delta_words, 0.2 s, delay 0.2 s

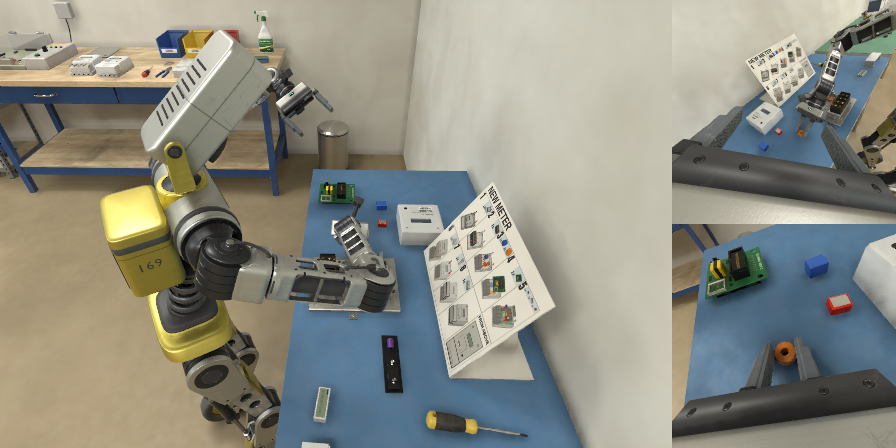R 51 834 985, 11 65 76, 99 0 -14, 29. L -68 529 1145, 65 36 -67, -75 42 -51, 110. Base. Camera 1737, 0 64 77, 100 0 0

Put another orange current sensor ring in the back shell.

R right 1 up 42 near 5 tipaway 0 close 29 B500500500
